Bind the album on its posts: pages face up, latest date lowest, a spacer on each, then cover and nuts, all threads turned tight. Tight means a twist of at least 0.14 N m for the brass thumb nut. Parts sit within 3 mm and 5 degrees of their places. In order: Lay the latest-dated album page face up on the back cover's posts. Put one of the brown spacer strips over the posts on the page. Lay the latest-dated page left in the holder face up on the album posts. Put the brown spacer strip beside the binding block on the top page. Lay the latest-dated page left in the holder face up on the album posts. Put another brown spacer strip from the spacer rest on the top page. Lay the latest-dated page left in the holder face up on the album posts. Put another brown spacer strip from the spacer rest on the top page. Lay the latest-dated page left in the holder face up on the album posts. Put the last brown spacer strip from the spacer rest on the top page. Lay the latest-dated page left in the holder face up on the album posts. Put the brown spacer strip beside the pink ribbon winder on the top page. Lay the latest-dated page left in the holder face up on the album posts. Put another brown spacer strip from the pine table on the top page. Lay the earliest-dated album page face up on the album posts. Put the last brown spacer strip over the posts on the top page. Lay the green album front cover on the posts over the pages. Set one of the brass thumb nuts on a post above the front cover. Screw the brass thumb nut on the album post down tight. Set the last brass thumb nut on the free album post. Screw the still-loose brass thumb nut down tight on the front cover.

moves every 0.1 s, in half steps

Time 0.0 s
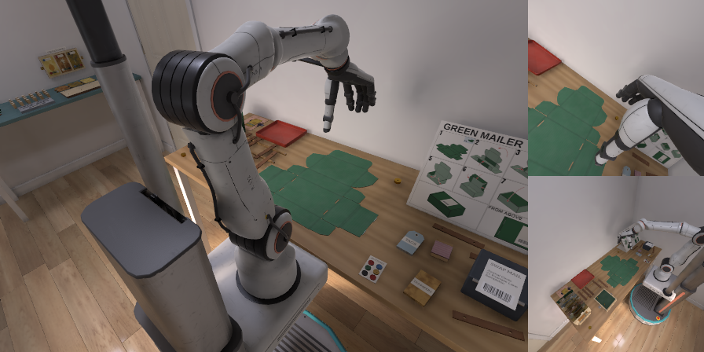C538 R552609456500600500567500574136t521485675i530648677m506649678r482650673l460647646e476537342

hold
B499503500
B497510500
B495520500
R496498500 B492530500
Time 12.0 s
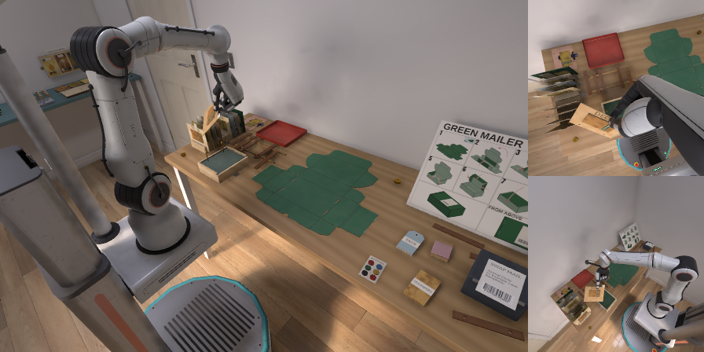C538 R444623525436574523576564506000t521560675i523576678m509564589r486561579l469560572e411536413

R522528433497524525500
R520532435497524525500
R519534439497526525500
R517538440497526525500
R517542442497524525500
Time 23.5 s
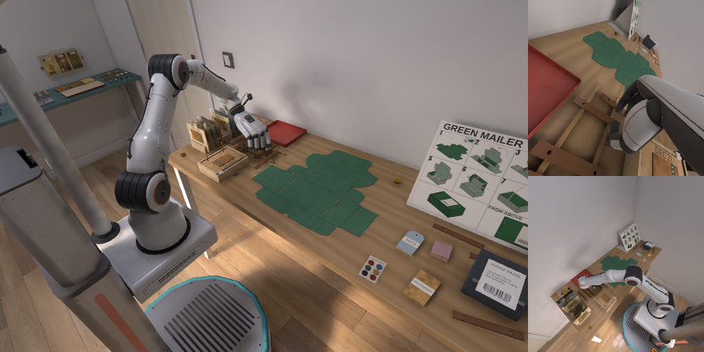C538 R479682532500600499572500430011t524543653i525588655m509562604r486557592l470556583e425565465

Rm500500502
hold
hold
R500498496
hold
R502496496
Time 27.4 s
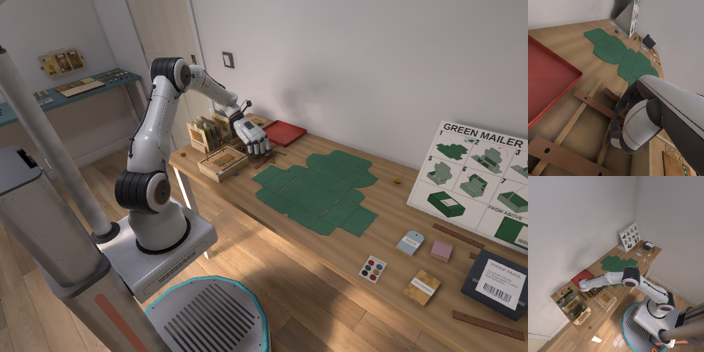C538 R478689531502600498572497430006t524546654i525585656m509562605r486557594l469555584e425568468

Ri500496500
Rt500504500i501495500
Rt500502499i500497499
Rt501507497i501493497m500500496r500501496l501501497
Rt501511495i502489494m500499495r500500496l501501496
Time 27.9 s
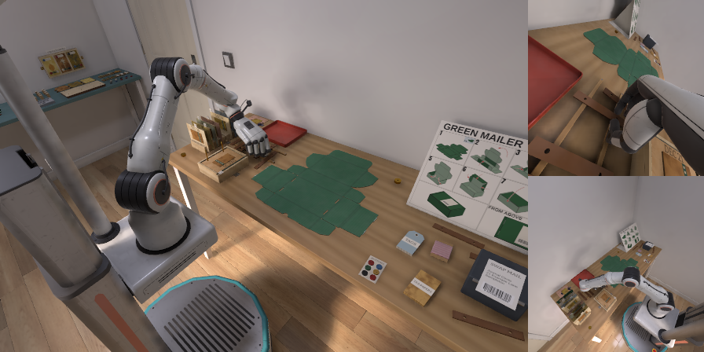C538 R478689531502600498572497430004t524547655i525582657m509562604r486557593l469555584e425568468

R500496498t501512495r500500496l502501496
R500486498t501513494i502488494m500500495r500500496l501501496
R500466498m500500495r500500496
R500448496t502513494r500501496l500501497
R500458496m500500496r500501496l500501497
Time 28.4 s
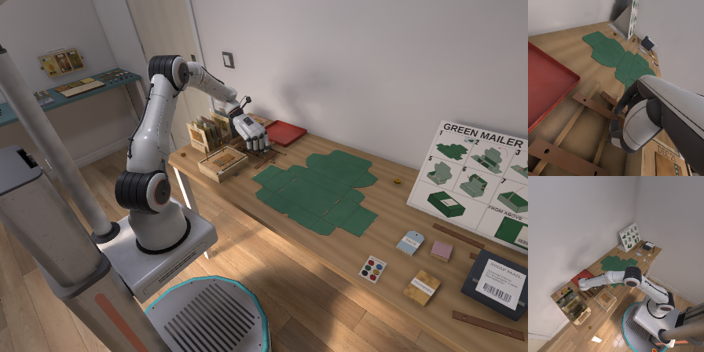C538 R478683531502600498572497430003t524547655i526582657m509561596r486557586l470557578e424565466

R502480498m500500496r500501496l500501497
hold
Rm500501496r499501497l500501497
hold
R495488495
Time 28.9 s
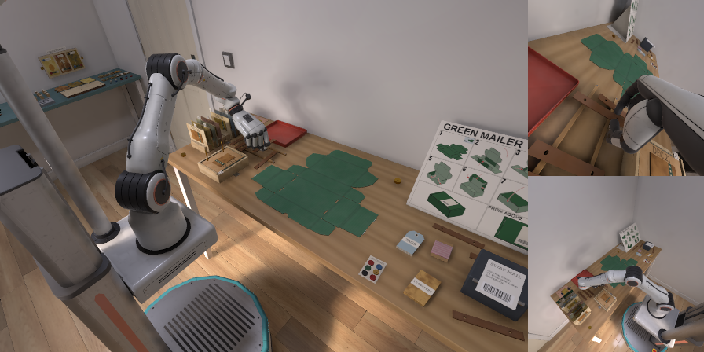C538 R478681531502600498572497430004t524547655i526582657m509562590r486559581l469559573e424564465

R487474494m500502499r500502499
R472452489
R455434481502500500500
R437428476r499502499
R422436471
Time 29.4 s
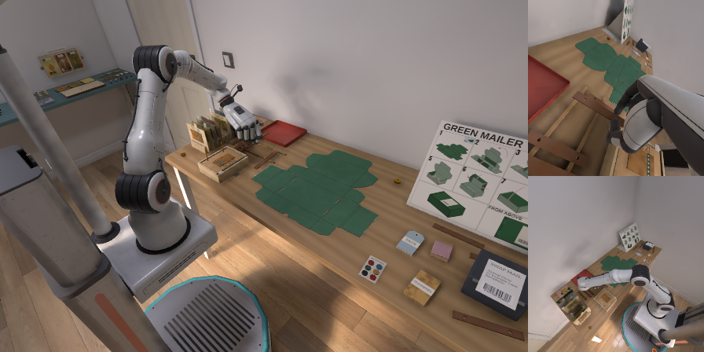C538 R469667527503600499572498430005t524547655i526582657m509564589r486561580l469559573e418555457

R412450468500500502500
R405464465
R401476464500502502500
R397488464500502502500
R399502464500500502500
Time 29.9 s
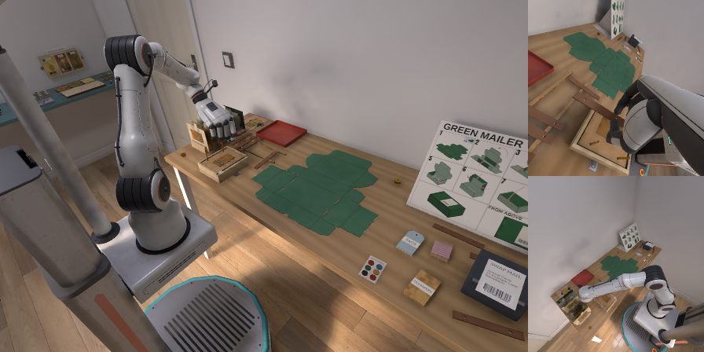C538 R443658519503600501572499430005t524547655i526582657m509564589r485561580l469559572e408546445

R407514465500500502500
R428518473
R449516482
R474512489500500504500
R491506495
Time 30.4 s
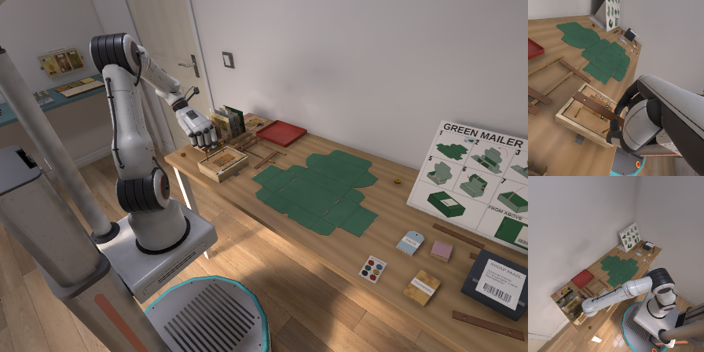C538 R426662513502600502572500430005t524547655i526582657m509564589r485561580l469559572e403544442

hold
hold
hold
R498498500
R494500503
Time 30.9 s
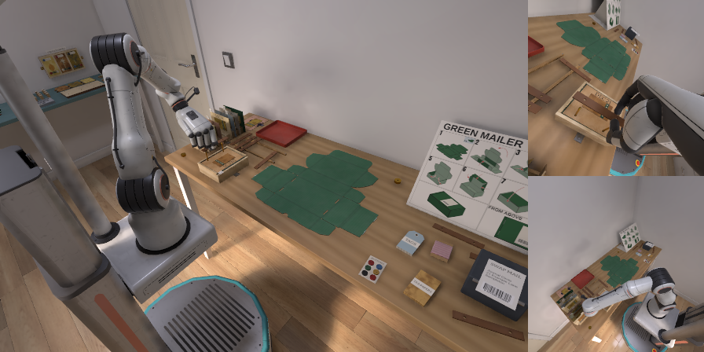C538 R425662513501600502572500430005t524547655i526582657m509564589r485561580l469559572e403544442

R493502505502500498500
R493502505
R491502505
R490502503
R492502503502500500500
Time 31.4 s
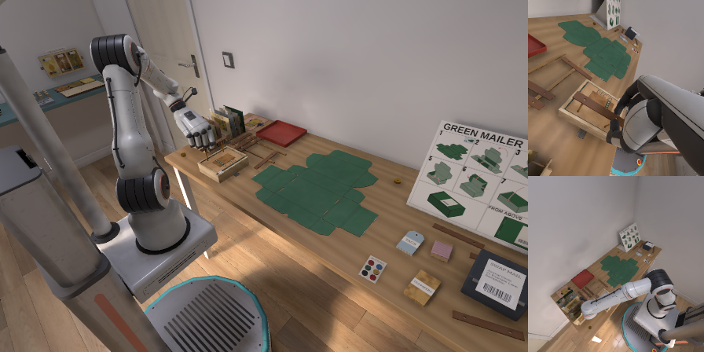C538 R423663515502600503572500430005t524547655i526582657m509564589r485561580l469559572e402545444

R495502505
R497504504
R498506500
R502506496
R503506494
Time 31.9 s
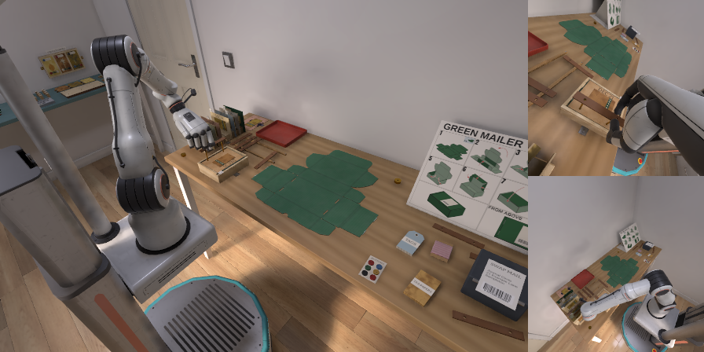C538 R422665516503600503572500430005t524547655i526582657m509564589r485561580l469559572e401546445

R503506494
R503506496
R504506498
R502506498
R500506498
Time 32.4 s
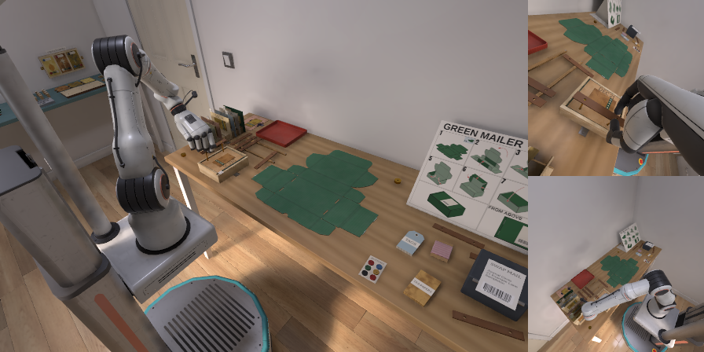C538 R422667516503600503572500430005t524547655i526582657m509564589r485561580l469559572e401546445

R500506498
R500504498
R500502498
hold
hold
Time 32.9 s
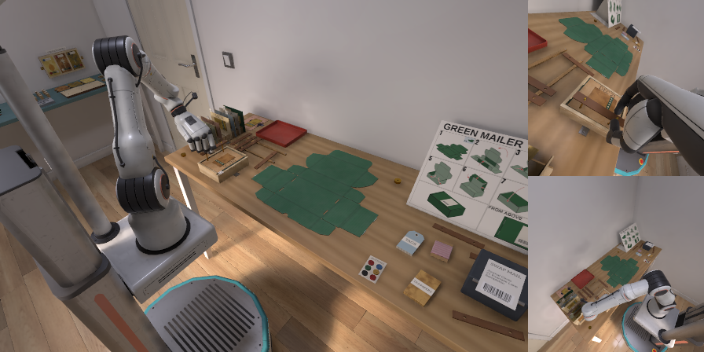C538 R422668516503600503572500430005t524547655i526582657m509564589r485561580l469559572e401547446

R500504498
R500510498
R500520498
R502526500
R502530498498500500500
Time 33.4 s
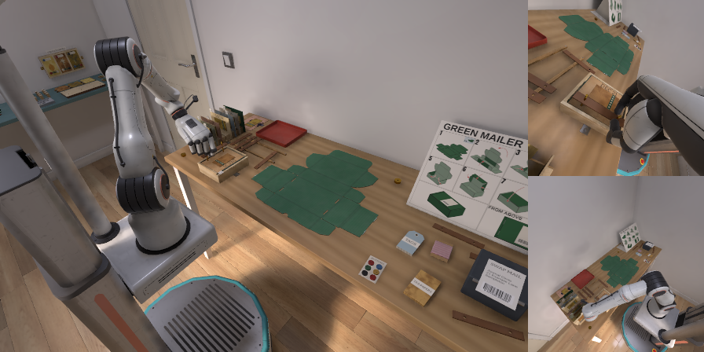C538 R422673516503600503572500430005t524547655i526582657m509564589r485561580l469559572e401548448

R502528498
R500522498
R500512498
R500504498
Rt502510495i502491496
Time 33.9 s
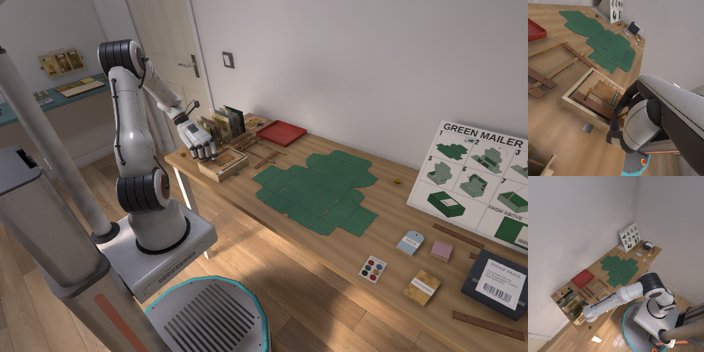C538 R422678516503600502572500430005t524547655i526582657m509564589r485561580l469559572e401550451

Rt501504499i501497499
Rt500499500i500501500
Rt499498500
Rt499497500i499503500
Rt500497500
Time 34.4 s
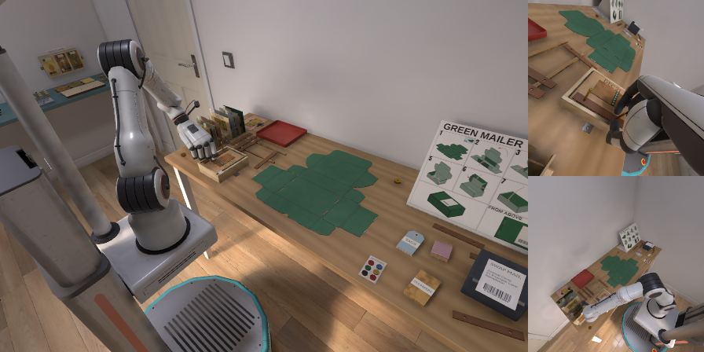C538 R422678516503600502572500430007t524545655i525583657m509564589r485561580l469559572e401550451

Rt500495500i499507500m500499502r500499502l500499502
Ri499507500m500499508r500500505l501498505
Rt500498500m500497511r500497508l500498504
Rm500498510r500499504l501498508
Rm499500508r501496506
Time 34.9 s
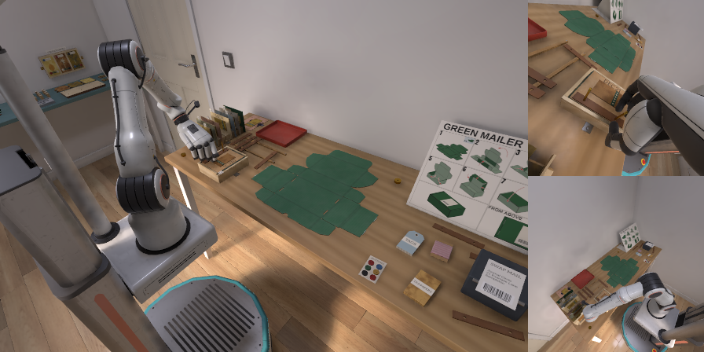C538 R422678516503600502572500430014t524541655i524592657m509561600r486559587l469556578e401550451

Rr500497505l501499506
Rr500498505
R502488498
R502474498i500499499m500500501r500501502
R500446498
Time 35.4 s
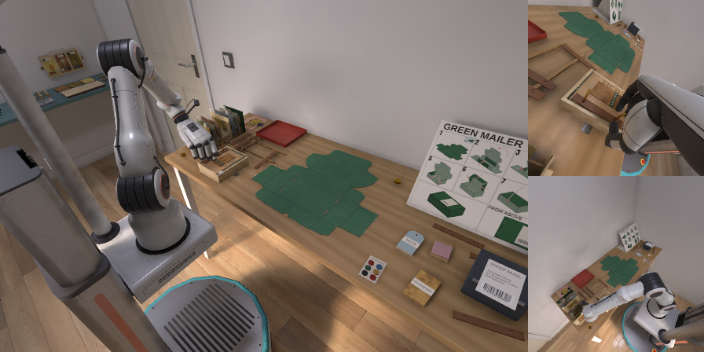C538 R422676516503600502572500430015t524541655i524592657m509562604r486556592l469555584e401549450

R500424498
R502424498
R502444498
R500470498
R500490498
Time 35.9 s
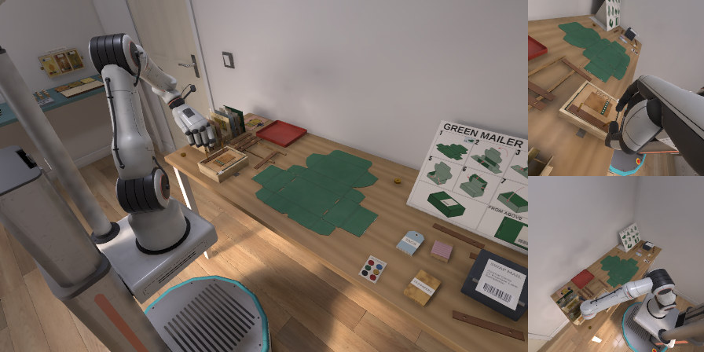C538 R422660516502600503572500430014t524541655i524592656m509562605r486557593l469555584e402545442

hold
hold
Ri500500501
Rt501497505i499506508
Rt500482517i497523519
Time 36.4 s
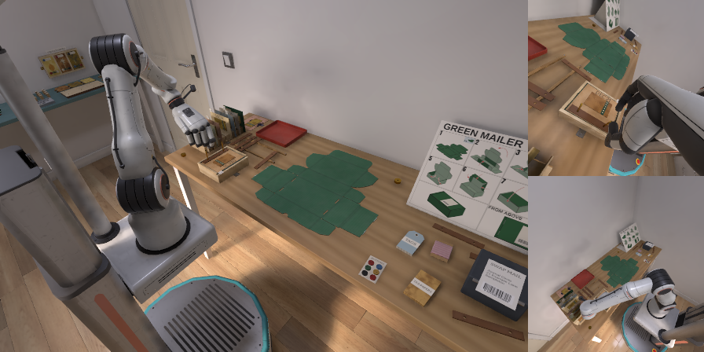C538 R422660516503600502572500430019t525539658i524596662m509562605r486557593l470555584e401545443

Rt501463521i496543519
Rt499455515i499542511
Rt499464504
Rt497481498i501513497
Rt497491497i500506498
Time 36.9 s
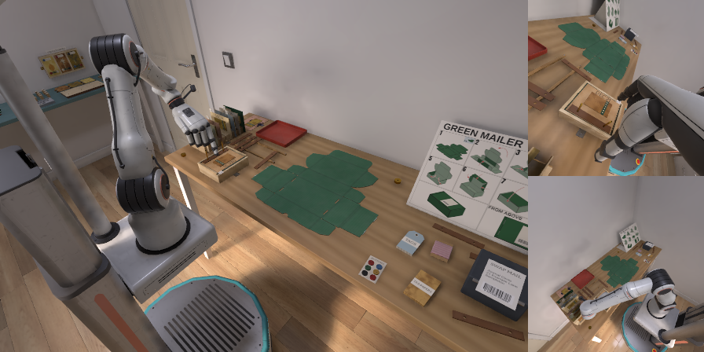C538 R422660516503600502572500430094t523488676i522643678m509562605r486557593l470555584e401545443

Rt498496499
hold
Rt500499500
hold
hold
R500492500500496500500t500503501i500496501
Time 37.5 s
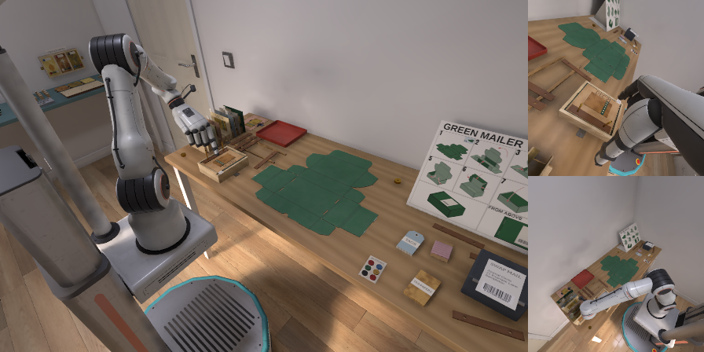C538 R422660516503600502572500430099t521484675i521646677m509562605r486557593l469555584e401545443

R500486504500490500500t500508501i500491501
R499476508500480500500t500511501i500488500
R497468512500470500500t500511500i500490499
R498464516500466500500t500512500i500491499
R496464521500464500500t500513500i500489500
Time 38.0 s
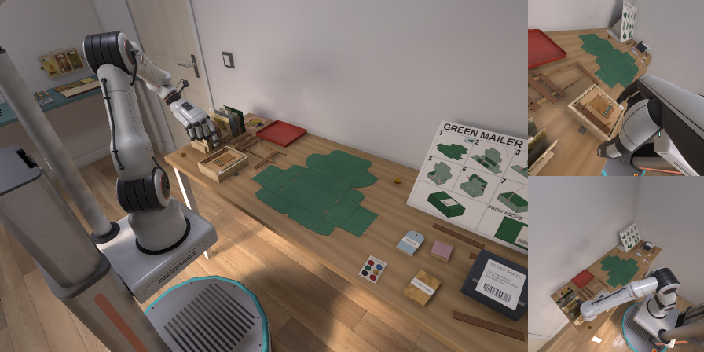C538 R422653519502600502585500447076t522499676i522630678m509562605r486557593l469555584e401543438

R497466525500464500500t500513500i500486500
R495470527500464500500t500512500i500486500
R496472531500464498500t500512500i500487500
R496476533500466498500t500511500i500488500
R494478535500466500500t500510500i500488500
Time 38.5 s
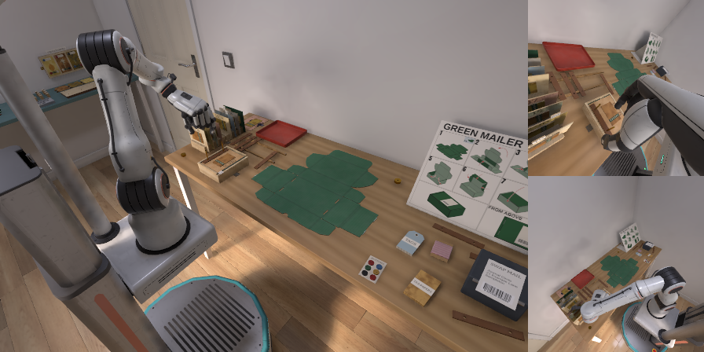C538 R420646527501600501598499478046t521519677i522609678m509562605r486557593l470555584e400541433

R494480537502464500500t500510500i500489500
R494484537502464500500t500510500i500489500
R494486537500464500500t500510500i500489500
R495490539500464502500t500510500i500489500
R495492539502464502500t500511500i500489500
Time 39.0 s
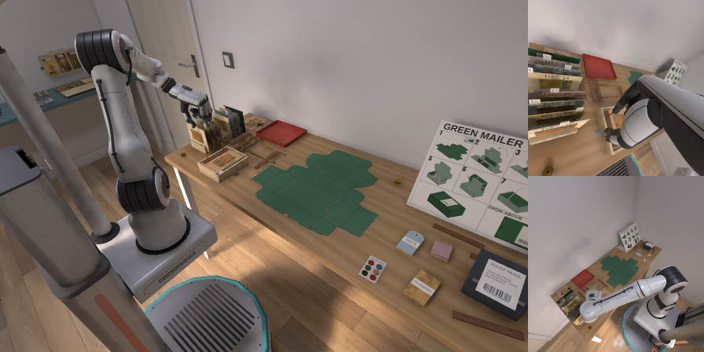C538 R418642538501600501599499513022t521534677i522592678m509562605r486557593l470555584e401540432

R495494539502464500500t500511500i501489500
R495496539502464500500t500511500i500495500
R495500539502466500500t500511500i500496500
R495502539502466502500t500503499i500495499
R495504539502464502500t499500500i500499500
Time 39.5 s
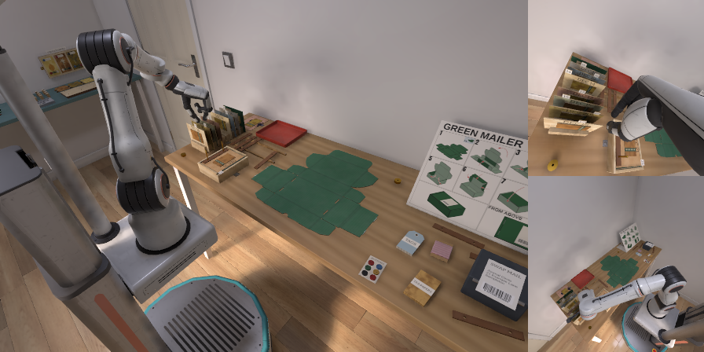C538 R417642550500600500589500545001t522550677i523581678m509562605r486557593l470555584e401540433

R494508537502464500500t500501500i500499500
R494512535502466500500t501509498i501494498m500500498r500500498l501500499
R496514531502470502500t500502500i500501500m500500501r500500501l501500500
R498512520502476502500t500501501m500500501r500500501
R499508512502484502500t499498501l500500501
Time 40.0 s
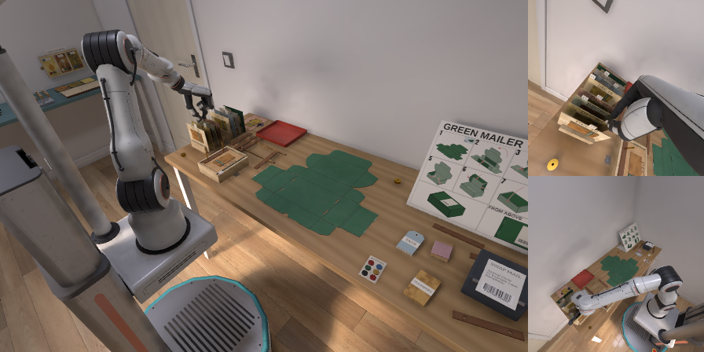C538 R415645559500600500572500570000t522552676i523580678m509562605r486557593l470555584e403541435

hold
hold
hold
R500508498
R500520500
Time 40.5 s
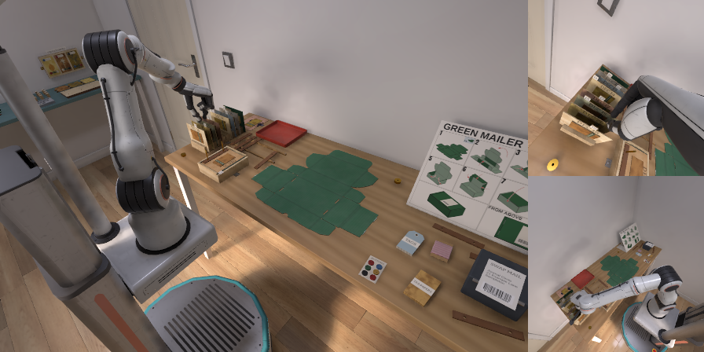C538 R415646560500600501570500572000t521552676i523581678m509562606r486557594l470555585e403541435

R498532500
R498536500
R500536498
R500532498
R500524496
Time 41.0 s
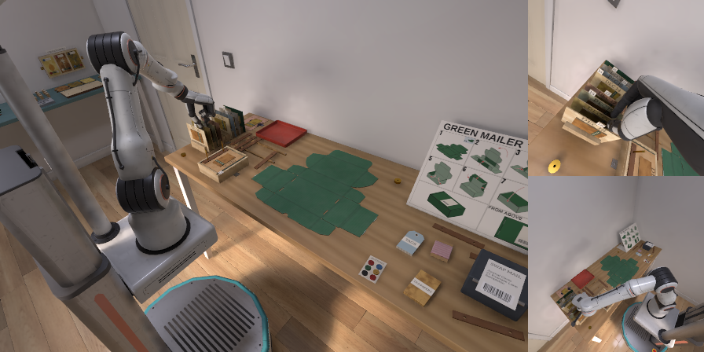C538 R415656560500600500570500572000t521552676i523581678m509562606r486557594l470555585e402543440

R500516498
R502506498
hold
R500498496
Rt500502500i500499500
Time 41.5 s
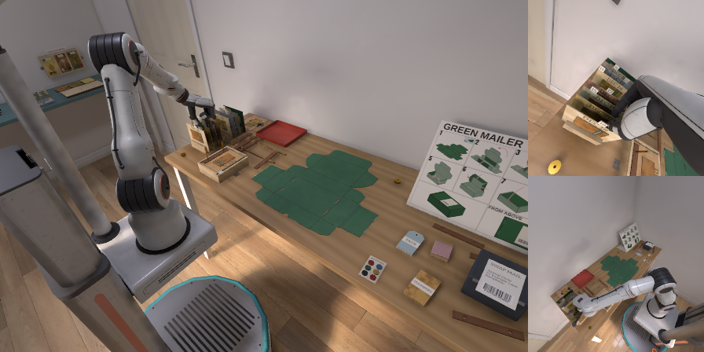C538 R415658560500600501570500572000t521553676i523581678m509562606r486557594l470555585e402544441

Rt500504500i500496500
hold
Rt500504500i500496500
Rt500503500i500496500
Rt501504499i501495499
